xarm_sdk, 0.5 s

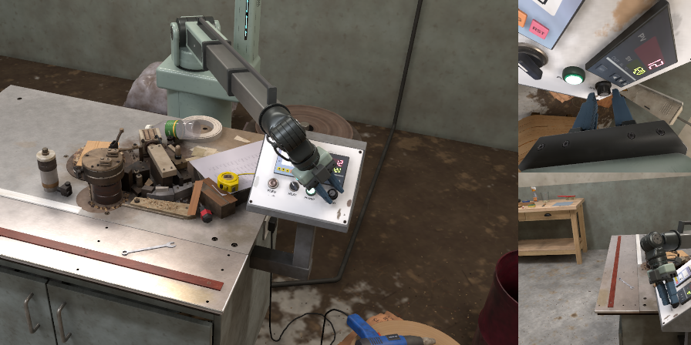R 891 682 997, -25 53 -81, -62 55 56, 29. Camera 2164 795 1912, -80 -19 -57, -27 96 6
arm.set_servo_cartesian([891.0, 682.1, 996.9, 145.4, 11.0, -139.3])
arm.set_gripper_position(261)

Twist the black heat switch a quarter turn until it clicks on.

arm.set_servo_cartesian([906.2, 659.9, 1013.8, 143.2, 7.6, -142.6])
arm.set_gripper_position(225)
